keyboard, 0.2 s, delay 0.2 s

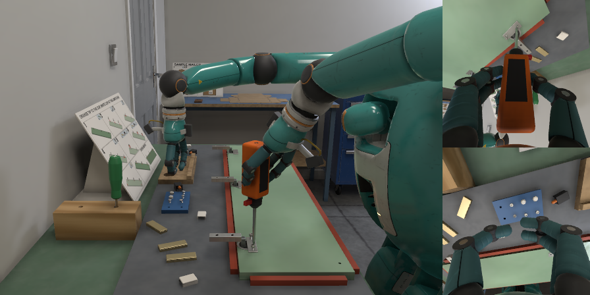R -120 346 975, 0 100 0, 16 0 99, 12, tips 0 -15 129, 12 14 130, -12 15 130. L 72 260 710, -40 84 37, -70 -2 -71, 35, tips 0 26 145, 12 -26 146, -12 -26 146. Base. Camera 461, 0 27 96, 100 -1 0

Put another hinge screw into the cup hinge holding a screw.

R> x1 L> f1 x15
